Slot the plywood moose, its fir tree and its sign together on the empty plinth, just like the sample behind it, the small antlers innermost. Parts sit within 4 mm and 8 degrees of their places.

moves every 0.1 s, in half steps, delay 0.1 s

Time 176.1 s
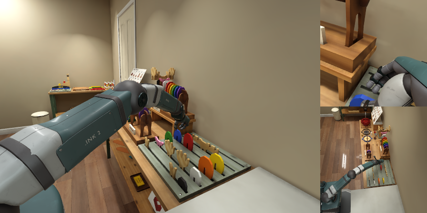C515 R532595469477587543588500547023t515527624i524566625m507566625e480524356

R500522500
hold
R500500498
hold
Rt500504500i500495500m500495500
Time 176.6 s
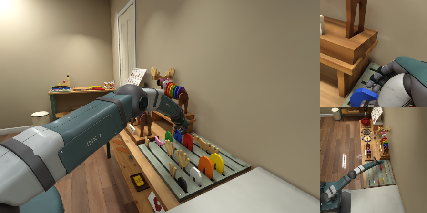C515 R532598469477587543588500547023t515527624i524566625m507566625e480525356

hold
Rt500504500i500495500m500495500
Rt500503500i500495500m500495500
Rt500503500i500495500m500495500
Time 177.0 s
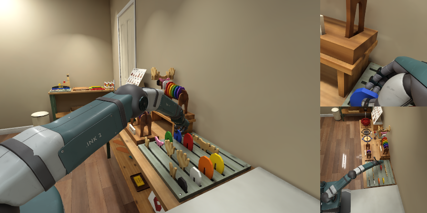C515 R532598469477587543588500547013t515532624i524560625m507560625e480525356

Rt500503500i500495500m500495500
Rt500503500i500495500m500495500
Rt500503500i500494500m500495500
Rt500501500i500498500m500499500
